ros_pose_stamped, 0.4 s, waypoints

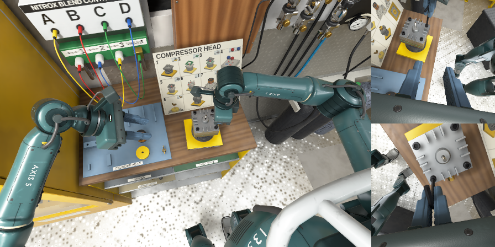R 449 -17 205, 0 -2 -100, 95 -33 1, 5. L 419 220 328, -1 -71 -71, -100 2 -1, 34. Base. Camera 190 168 807, 41 -11 -91, -26 -97 0
right_pose: {position: {x: 0.4490, y: -0.0173, z: 0.2048}, orientation: {x: 0.814, y: 0.580, z: -0.006, w: 0.008}}
right_gripper: {position: 0.0054}
left_pose: {position: {x: 0.4186, y: 0.2198, z: 0.3280}, orientation: {x: 0.646, y: -0.660, z: 0.271, w: 0.271}}
left_gripper: {position: 0.0337}
base: {forward: 0.0000, left: 0.0000, turn_left: 0.000}

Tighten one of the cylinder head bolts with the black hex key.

right_pose: {position: {x: 0.4475, y: -0.0173, z: 0.2055}, orientation: {x: 0.493, y: 0.870, z: -0.007, w: 0.011}}
right_gripper: {position: 0.0000}
left_pose: {position: {x: 0.4186, y: 0.2197, z: 0.3280}, orientation: {x: 0.646, y: -0.660, z: 0.271, w: 0.271}}
base: {forward: -0.0002, left: 0.0000, turn_left: 0.000}
